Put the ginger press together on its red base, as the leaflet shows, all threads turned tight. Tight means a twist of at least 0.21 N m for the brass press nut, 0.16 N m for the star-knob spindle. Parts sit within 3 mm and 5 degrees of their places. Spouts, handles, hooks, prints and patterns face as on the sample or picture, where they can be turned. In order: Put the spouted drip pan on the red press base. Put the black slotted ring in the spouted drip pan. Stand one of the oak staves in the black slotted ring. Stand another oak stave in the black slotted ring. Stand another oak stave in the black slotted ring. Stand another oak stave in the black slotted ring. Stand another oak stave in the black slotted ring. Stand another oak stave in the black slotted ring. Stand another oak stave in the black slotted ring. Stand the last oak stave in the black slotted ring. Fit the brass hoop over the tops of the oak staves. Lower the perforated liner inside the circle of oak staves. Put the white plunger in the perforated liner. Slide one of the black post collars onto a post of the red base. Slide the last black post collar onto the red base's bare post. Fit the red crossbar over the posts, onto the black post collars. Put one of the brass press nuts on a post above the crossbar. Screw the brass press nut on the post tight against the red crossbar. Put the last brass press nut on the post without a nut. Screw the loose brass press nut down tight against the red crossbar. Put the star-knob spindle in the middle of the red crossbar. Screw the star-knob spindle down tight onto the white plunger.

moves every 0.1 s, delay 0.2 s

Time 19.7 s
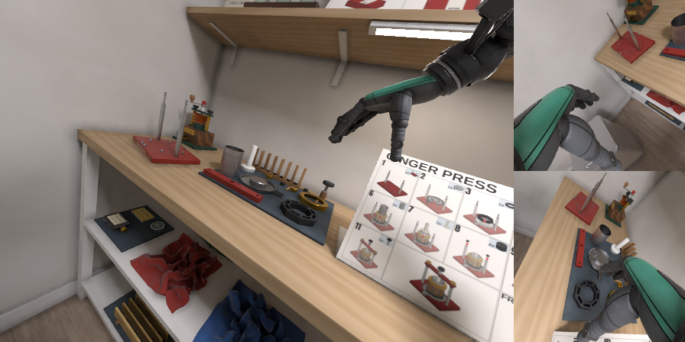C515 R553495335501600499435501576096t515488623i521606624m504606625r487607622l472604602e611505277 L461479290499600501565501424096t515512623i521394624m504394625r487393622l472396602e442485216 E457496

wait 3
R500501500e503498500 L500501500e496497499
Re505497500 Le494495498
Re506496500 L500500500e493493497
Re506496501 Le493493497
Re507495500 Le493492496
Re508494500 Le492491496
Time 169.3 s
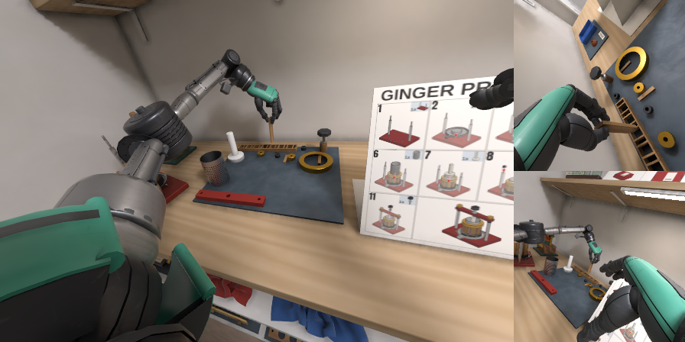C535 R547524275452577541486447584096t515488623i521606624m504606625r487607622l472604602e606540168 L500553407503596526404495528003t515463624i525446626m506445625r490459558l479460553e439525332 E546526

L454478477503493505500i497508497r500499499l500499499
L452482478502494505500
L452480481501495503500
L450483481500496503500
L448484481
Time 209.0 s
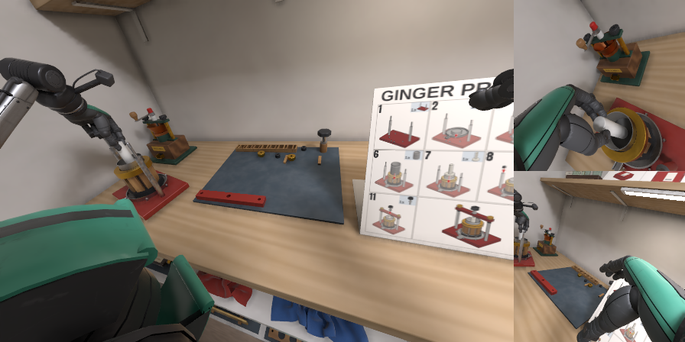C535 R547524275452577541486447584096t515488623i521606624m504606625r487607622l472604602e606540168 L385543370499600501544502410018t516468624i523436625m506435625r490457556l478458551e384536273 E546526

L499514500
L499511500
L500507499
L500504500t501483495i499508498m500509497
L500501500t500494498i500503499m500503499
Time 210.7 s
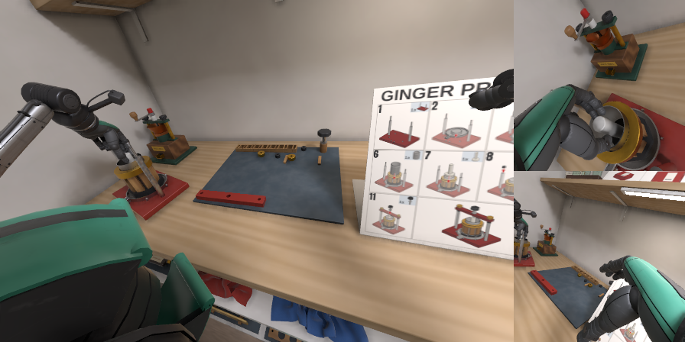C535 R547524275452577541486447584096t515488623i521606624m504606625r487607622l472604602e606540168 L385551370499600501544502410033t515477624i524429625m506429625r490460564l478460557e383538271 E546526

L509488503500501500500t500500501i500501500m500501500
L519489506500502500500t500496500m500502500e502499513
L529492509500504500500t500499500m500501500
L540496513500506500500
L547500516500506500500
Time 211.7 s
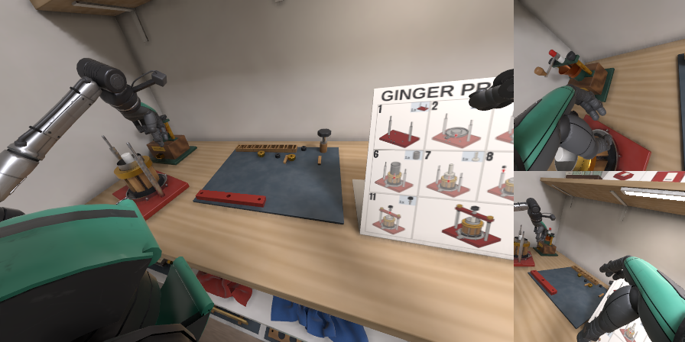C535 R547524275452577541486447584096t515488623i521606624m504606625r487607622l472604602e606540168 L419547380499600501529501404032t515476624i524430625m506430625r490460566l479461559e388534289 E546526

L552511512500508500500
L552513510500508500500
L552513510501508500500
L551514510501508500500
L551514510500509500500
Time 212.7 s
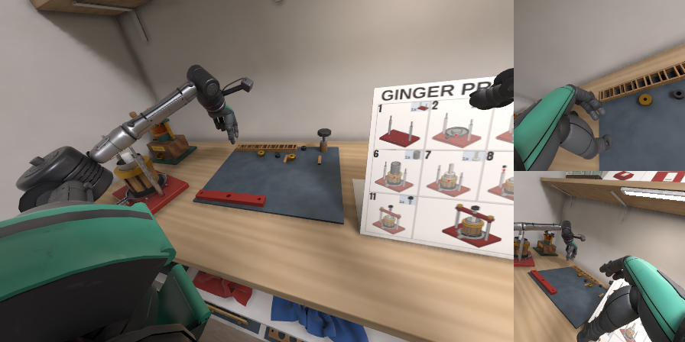C535 R547524275452577541486447584096t515488623i521606624m504606625r487607622l472604602e606540168 L475561392500600501499501400032t515476624i524430625m506430625r490460566l479461559e408535317 E546526

L552514509501509500500
L551514510500509500500e534503520
L551514510500508499500
L552513509501508499500
L552515509501508500500
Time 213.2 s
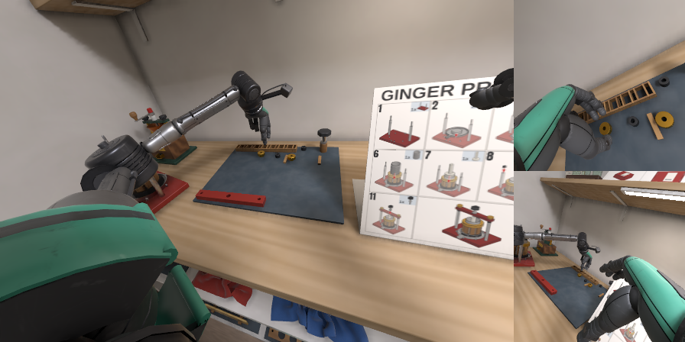C535 R547524275452577541486447584096t515488623i521606624m504606625r487607622l472604602e606540168 L502569397500600500484500401032t515476624i524430625m506430625r490460566l479461559e426537329 E546526

L550515509501508500500
L547515509500507500500
L539515507500506499500
L530513506501505499500
L517510504
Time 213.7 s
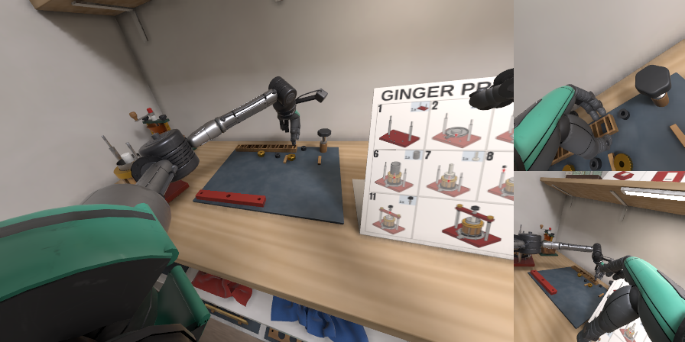C535 R547524275452577541486447584096t515488623i521606624m504606625r487607622l472604602e606540168 L528577401500600500470500405032t515476624i524430625m506430625r490460566l479461559e447541335 E546526

L509508502
L503504500500501500500
hold
L499499500
hold
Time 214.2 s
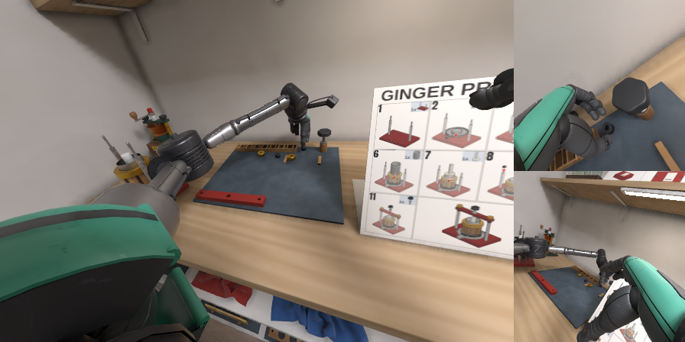C535 R547524275452577541486447584096t515488623i521606624m504606625r487607622l472604602e606540168 L533581402500600501467500406032t515476624i524430625m506430625r490460566l479461559e452542335 E546526

hold
L499502500
L498505500500500499500e496498500
L498509500
L498510500
L499510500500499500500
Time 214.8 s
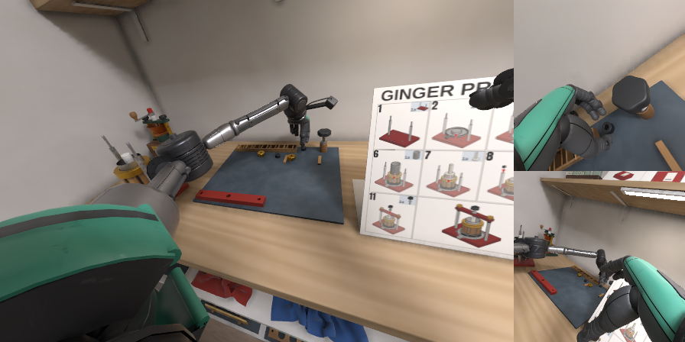C535 R547524275452577541486447584096t515488623i521606624m504606625r487607622l472604602e606540168 L532582402501600501467501406032t515476624i524430625m506430625r490460566l479461559e451542335 E546526

L500507500
L500504500
hold
hold
Lt500498500i500501500m500502500
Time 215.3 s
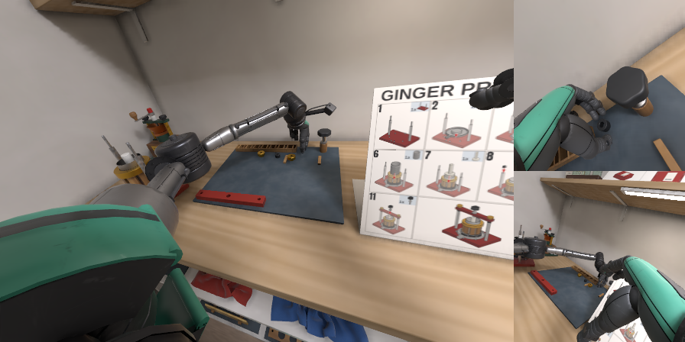C535 R547524275452577541486447584096t515488623i521606624m504606625r487607622l472604602e606540168 L532586403501600501468501405032t515476624i524430625m506430625r490460566l479461559e450543335 E546526

Lt500492500i500507500m500508500
Lt500489500i500511500m500511500
Lt501495499i500501500m500501500
Lt501488497i499505499m500505498r500500498l500500498
Lt502481493i498508497m499508496r500500497
L500499500t502480493i499511497m499511496l501500497
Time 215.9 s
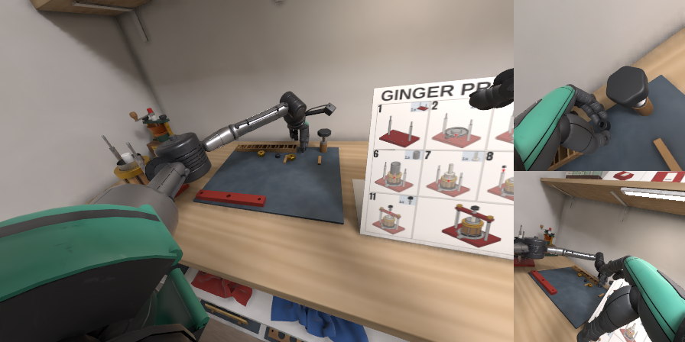C535 R547524275452577541486447584096t515488623i521606624m504606625r487607622l472604602e606540168 L532586403501600501468501405017t515468624i524436625m506437625r490460566l479461559e450543335 E546526

L500496500t501486496i499509498m500507498r500500497
L499492499r500500497l501499498
L494487498l501499498
L488481496t501486495i498509497m500507497r500500497l500500498
L479474494l500500498
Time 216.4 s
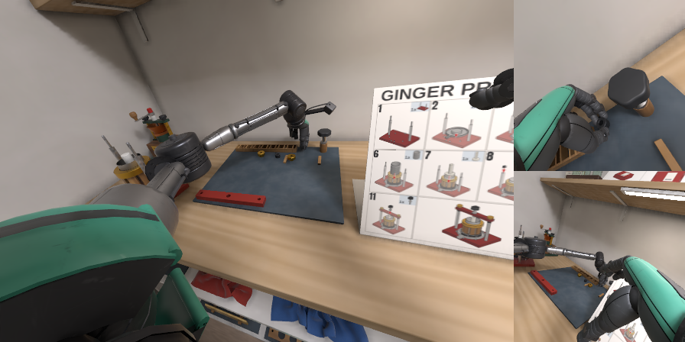C535 R547524275452577541486447584096t515488623i521606624m504606625r487607622l472604602e606540168 L532584402501600501468501405011t516464623i524438625m506439624r490460561l479460555e449542335 E546526

L471470491r500499497l500500498
L463470488t501484494i498509497m499508497l500499498
L457471486
L453474485r499499498l500499499
L452476483
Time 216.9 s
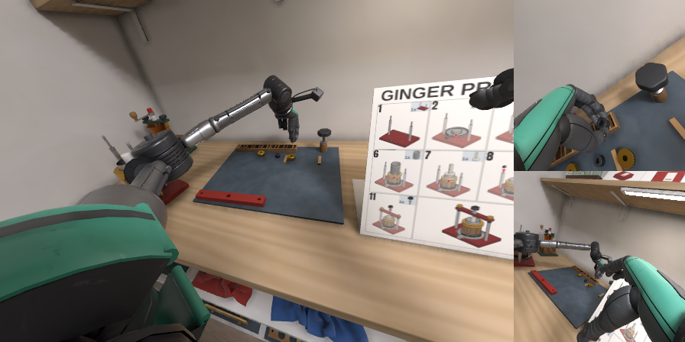C535 R547524275452577541486447584096t515488623i521606624m504606625r487607622l472604602e606540168 L518571398501600501468501405010t515464623i524438625m506440624r490459558l479460552e434538332 E546526

L451479482499500501500
L450481482i498510497r500498499l500499499
L450482482
L450482481
L450482481
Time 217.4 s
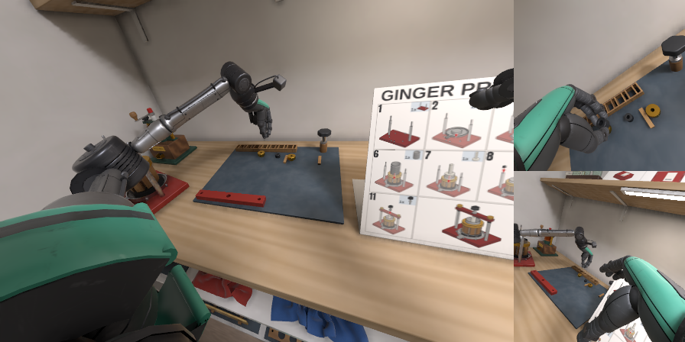C535 R547524275452577541486447584096t515488623i521606624m504606625r487607622l472604602e606540168 L492559389500600501468501405010t515464623i524438625m505440625r490458556l478458551e412535321 E546526

L450482481e468499469
L450482481
L450482481
L450482481
L451482481
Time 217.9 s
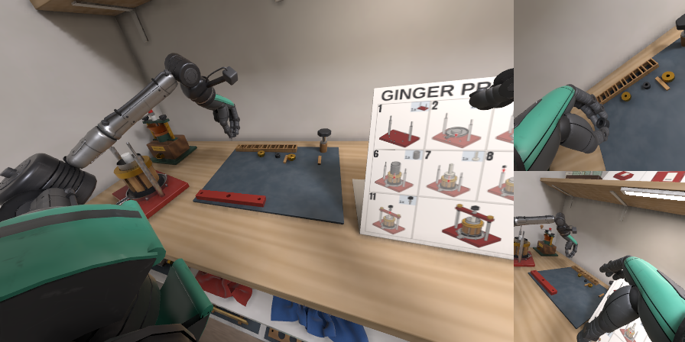C535 R547524275452577541486447584096t515488623i521606624m504606625r487607622l472604602e606540168 L466550379500600501468501405010t515463623i524438625m505440625r490457556l478458551e396534304 E546526

L451482481e484508471
L451482481
L451482481
L451482481
L451482480500501500500
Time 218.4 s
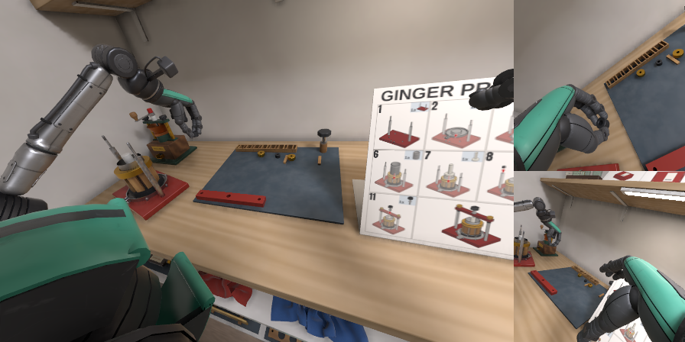C535 R547524275452577541486447584096t515488623i521606624m504606625r487607622l472604602e606540168 L440540369500600501469501405010t515463623i524438625m505440625r490457556l478458551e387537288 E546526

L452482481t500486494i498510496m501507496
L454484482e496505485
L458487483e498504490
L467492487
L476497491
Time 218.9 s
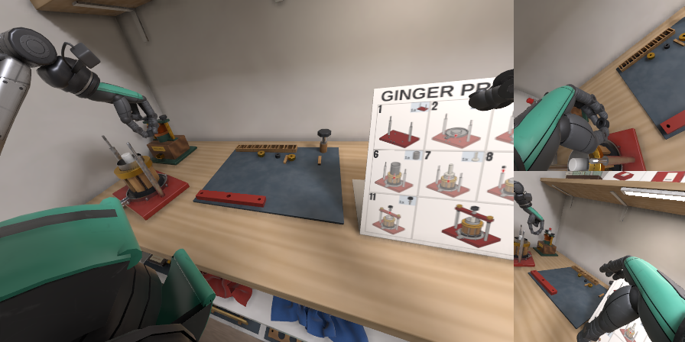C535 R548524275452577541486447584096t515488623i521606624m504606625r487607622l472604602e606540168 L414531360500600501468501405010t515464623i524439625m506439624r490457556l478458551e385540278 E546526

L487501495t502484495
L494503498
L498503499
hold
hold
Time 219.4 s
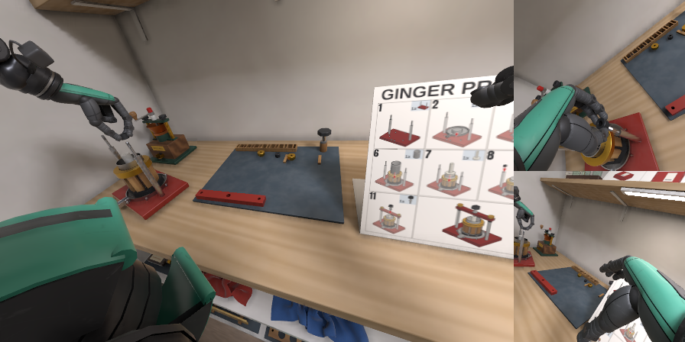C535 R547523275452577541486447584096t515488623i521606624m504606625r487607622l472604602e606540168 L405530356499600501468500405010t514464623i524440624m506439624r490457556l478458551e384540275 E546526

hold
L500500500501500501500
L500502499503500501500t503484494i498508497m500509496
L500504498505500501500
L501505498505500501500
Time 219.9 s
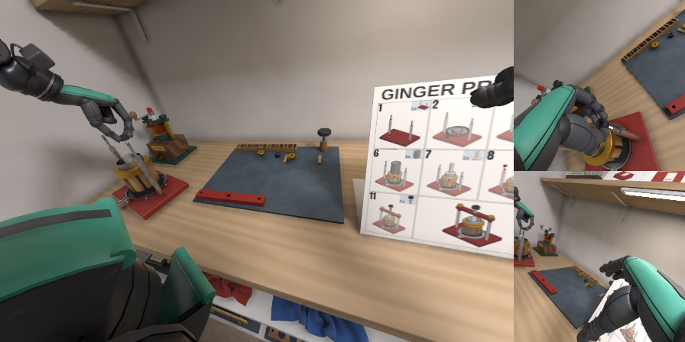C535 R547523275452577541486447584096t515488623i521606624m504606625r487607622l472604602e606540168 L405531356498600502468502405010t514464623i524440624m506439624r490457556l478458551e384541274 E546526

L500505499
L500504500501499500500
L500504500
L500504500
L500503500
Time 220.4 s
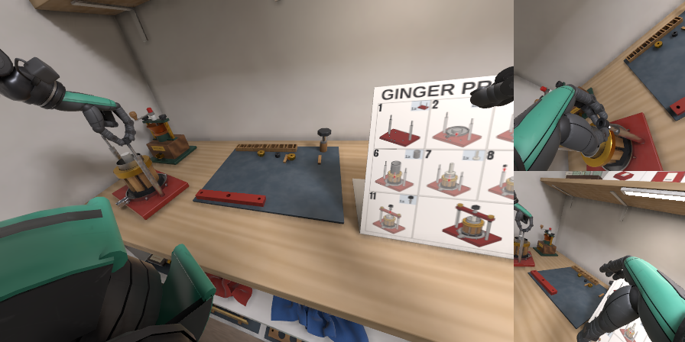C535 R547523275452577541486447584096t515488623i521606624m504606625r487607622l472604602e606540168 L405534356498600507469506405010t515464623i524439624m506439624r490457556l478458551e383544270 E546526

hold
L500500500
L500500500
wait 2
L500503500
L500507500
L500512500
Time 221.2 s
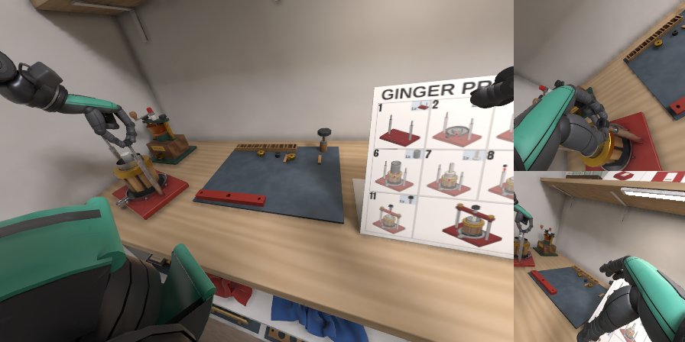C535 R547523275452577541486447584096t515488623i521606624m504606625r487607622l472604602e606540168 L405535356498600507469506405010t515464623i524439624m506439624r490457556l478458551e383544270 E546526

L500516500
L500516500
L500514499
L500510500
L500505500500500501500t502488496i498507498m500506498
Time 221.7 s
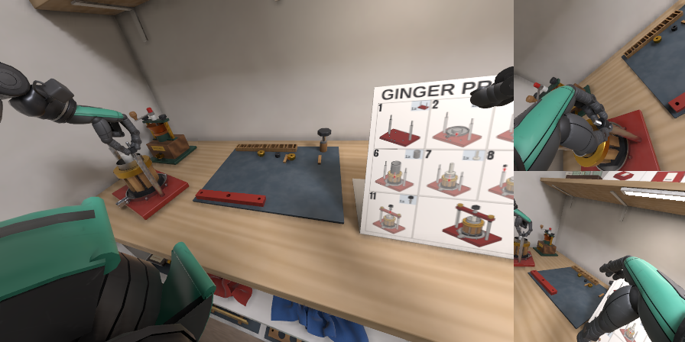C535 R547523275452577541486447584096t515488623i521606624m504606625r487607622l472604602e606540168 L405542356498600507469506405010t515464623i524439624m506439624r490457556l478458551e384548266 E546526

L500502500t501496498i499502499m500502499
Lt500501500i500499500m500499500
Lt500501500i500499500
Lt500502500i500498500m500498500
Lt500502500i500498500m500497500
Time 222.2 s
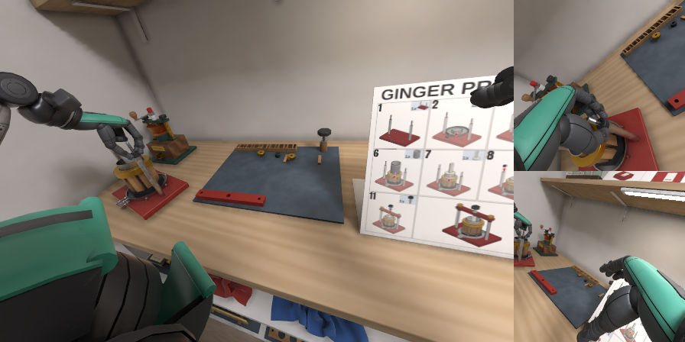C535 R547523275452577541486447584096t515488623i521606624m504606625r487607622l472604602e606540168 L405544356497600507469506405013t515466623i524437625m506439624r490457556l478458551e383548265 E546526

Lt500506500i500495500m500494500r500501501l500501501
Lt500507501i500494501m500494501r500501502
Li500497501m500497501r500502506l501502505
Lr500501504l501501504
Li500501500r500503504l501501506
